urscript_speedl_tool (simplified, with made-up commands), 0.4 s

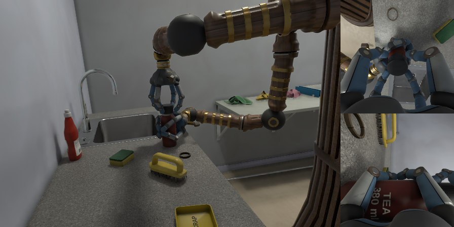R -68 363 1044, -53 0 -85, -60 -71 37, 4, tips 0 -12 169, 12 -2 169, 0 12 169, -13 -1 169. L -35 268 1095, 0 100 0, -46 0 -89, 70, tips 0 45 179, 45 0 179, 1 -45 178, -45 0 178. Camera 453, -2 26 96, 100 7 0

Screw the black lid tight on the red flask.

right: speedl(in_tool([0.000, 0.000, 0.000, 0.00, 0.00, 0.00]), a=5)
right: rq_move(255)
right: set_thumb([0.000, 0.000, 0.000])
right: set_index([0.000, 0.000, 0.000])
right: set_middle([-0.002, 0.001, 0.003])
right: set_ring([0.000, 0.000, 0.000])
left: speedl(in_tool([-0.001, 0.001, 0.000, 0.00, 0.00, -0.33]), a=5)
left: rq_move(197)
left: set_thumb([0.000, -0.038, 0.000])
left: set_index([-0.040, 0.000, 0.000])
left: set_middle([-0.002, 0.034, 0.000])
left: set_ring([0.033, 0.000, 0.000])
